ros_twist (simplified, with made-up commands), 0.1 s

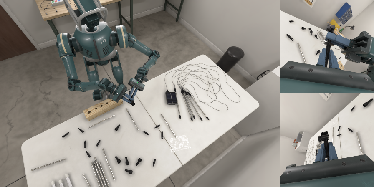R 594 157 969, 60 71 -38, 38 -67 -64, 12. L 546 165 942, 77 -60 -20, -45 -74 50, 12. Base. Camera 975 74 1770, -46 17 -87, 28 96 4

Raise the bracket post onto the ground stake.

right_twist: {linear: {x: -0.022, y: 0.005, z: -0.017}, angular: {x: 0.00, y: 0.03, z: -0.01}}
right_gripper: {position: 0.000}
left_twist: {linear: {x: 0.020, y: -0.003, z: 0.016}, angular: {x: -0.03, y: -0.04, z: 0.04}}
left_gripper: {position: 0.000}
cmd_vel: {linear: {x: 0.000, y: 0.000}, angular: {z: 0.00}}
